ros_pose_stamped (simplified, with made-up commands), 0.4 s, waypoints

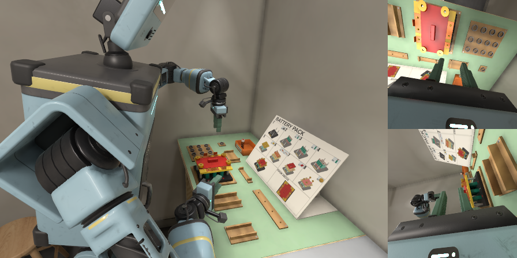R 326 70 131, 60 80 0, 0 0 -100, 28. L 374 376 225, 0 1 -100, -11 99 1, 40. Base. Camera 183 -563 633, 7 91 -40, 100 -8 0
right_pose: {position: {x: 0.3257, y: 0.0702, z: 0.1314}, orientation: {x: -0.671, y: 0.224, z: -0.227, w: 0.669}}
right_gripper: {position: 0.0283}
left_pose: {position: {x: 0.3745, y: 0.3763, z: 0.2253}, orientation: {x: -0.053, y: 0.999, z: 0.003, w: 0.002}}
left_gripper: {position: 0.0398}
base: {forward: 0.0000, left: 0.0000, turn_left: 0.000}

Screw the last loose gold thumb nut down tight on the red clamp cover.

finished: true
